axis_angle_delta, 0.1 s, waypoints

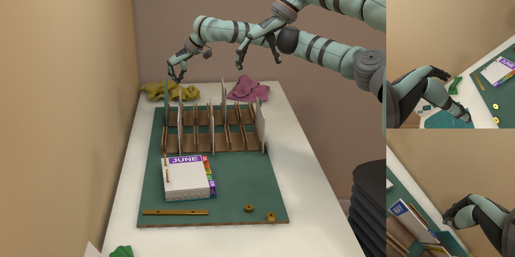R 602 -542 258, -3 -18 -98, 98 -20 1, 0, tips 13 36 104, 20 43 105, 5 41 105. L 484 -98 444, 0 0 -100, -100 0 0, 81, tips 13 10 103, 18 -89 104, 3 -90 105. Base. Camera 875 928 800, -19 -88 -44, -97 23 -3

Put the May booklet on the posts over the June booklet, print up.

right position: 0.0 0.1 -1.1; rotation: 0.61 0.10 -0.79 0.7; thumb: -0.1 -0.6 -0.1; index: 0.1 0.7 0.0; middle: 0.0 0.9 0.0
left position: 0.0 0.1 0.0
